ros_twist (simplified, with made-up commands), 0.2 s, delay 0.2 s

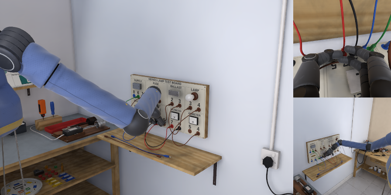R 986 -524 940, 62 -7 -78, 42 87 25, 0, tips 0 -10 159, 15 15 163, -15 -1 157. Base. Camera -832 -1059 1577, 92 31 -24, 32 -95 -1

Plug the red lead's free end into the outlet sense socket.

twist: {linear: {x: 0.026, y: -0.012, z: 0.005}, angular: {x: 0.00, y: 0.00, z: 0.00}}
gripper: {position: 0.000}
thumb: {thumb_x: 0.000, thumb_y: 0.000, thumb_z: 0.000}
index: {index_x: 0.000, index_y: 0.000, index_z: 0.000}
middle: {middle_x: 0.000, middle_y: 0.000, middle_z: 0.000}
cmd_vel: {linear: {x: 0.000, y: 0.000}, angular: {z: 0.00}}
